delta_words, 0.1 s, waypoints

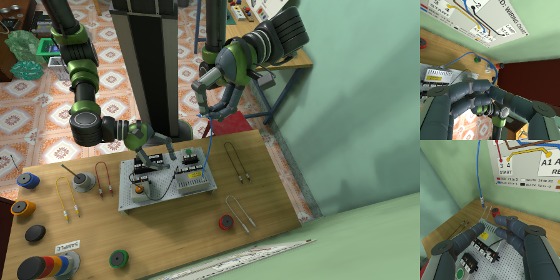R -53 561 248, 79 40 -46, -55 14 -82, 16, tips 0 -17 145, 12 16 146, -12 16 147. L 30 315 243, -47 67 -58, -69 -68 -23, 0, tips 0 8 130, 12 -8 131, -12 -5 130. Base. Camera 801, 12 86 51, 99 -13 0

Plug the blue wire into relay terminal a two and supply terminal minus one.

R right 26 down 5 away 1 tipaway 8 cw 13 tipright 1 open 1t500500500i500500500m500500500 L right 1 near 1 tipaway 0 open 1t500497498i500504498m500500499 B500500500
